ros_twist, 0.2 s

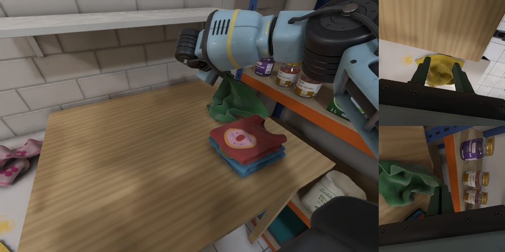R 659 -410 1005, 9 -81 -59, 7 -58 81, 3. L 437 209 979, 1 0 -100, -100 -3 -1, 45. Base. Head -26 40. Camera 213 -37 1251, 69 -33 -64, -43 -90 0

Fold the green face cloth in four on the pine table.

right_twist: {linear: {x: -0.013, y: 0.012, z: 0.165}, angular: {x: 0.16, y: 0.00, z: 0.16}}
right_gripper: {position: 0.000}
left_twist: {linear: {x: 0.000, y: 0.000, z: 0.000}, angular: {x: 0.00, y: 0.00, z: 0.00}}
left_gripper: {position: 0.045}
cmd_vel: {linear: {x: 0.000, y: 0.000}, angular: {z: 0.00}}
head: {pan: 0.00, tilt: 0.00}
